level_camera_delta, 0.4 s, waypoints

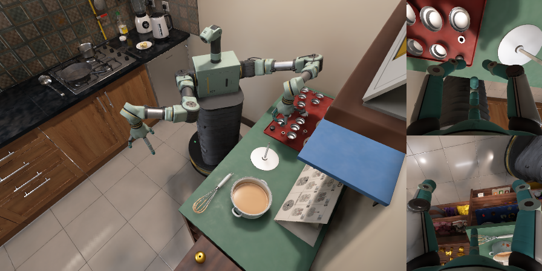R -373 880 684, 0 100 0, 98 0 18, 142, tips 0 -82 147, 71 41 147, -71 41 147. L 395 906 828, 0 100 0, 0 0 -100, 36, tips 0 26 147, 22 -13 147, -22 -13 146. Base. Camera 1069, -5 77 63, 100 6 0

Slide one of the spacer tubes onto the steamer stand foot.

R499501500500500500500 L499500500500500500501t500500500i500500500m500500500 B486553500
